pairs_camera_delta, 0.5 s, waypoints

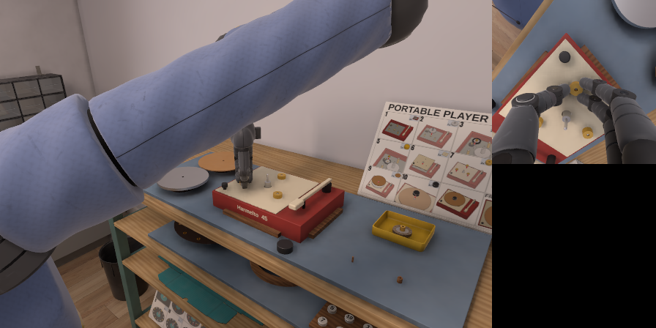R -5 42 985, 3 92 39, -3 -39 92, 13, tips 0 -18 176, 15 19 178, -15 16 178. Base. Camera 506, -3 -92 -39

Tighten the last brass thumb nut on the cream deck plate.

position x=-1 y=+0 z=+0 rotation rx=+0.5 ry=+26.3 rz=+10.8 grip=-13 thumb thumb_x=+0 thumb_y=+8 thumb_z=-3 index index_x=+0 index_y=-6 index_z=-2 middle middle_x=+0 middle_y=-5 middle_z=-2 | base forward=+0 left=+0 turn_left=+0.0
